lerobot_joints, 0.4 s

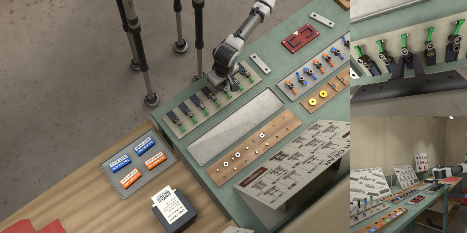R joints -74 80 93 133 -81 -95 -72, 587 39 885, -1 -1 -100, 22 -97 0, 23. Torso joints 668. Base. Camera 1161 -326 2236, -36 10 -93, 40 92 -5
{"j1.pos": -73.6, "j2.pos": 80.0, "j3.pos": 92.8, "j4.pos": 132.8, "j5.pos": -81.3, "j6.pos": -94.7, "j7.pos": -71.9, "grip.pos": 21, "t1.pos": 667.8, "forward.pos": 0.0, "left.pos": 0.0, "turn_left.pos": 0.0}

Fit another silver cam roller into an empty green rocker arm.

{"j1.pos": -73.1, "j2.pos": 80.8, "j3.pos": 91.0, "j4.pos": 132.4, "j5.pos": -83.0, "j6.pos": -95.4, "j7.pos": -71.9, "grip.pos": 28, "t1.pos": 668.4, "forward.pos": 0.0, "left.pos": 0.0, "turn_left.pos": 0.0}
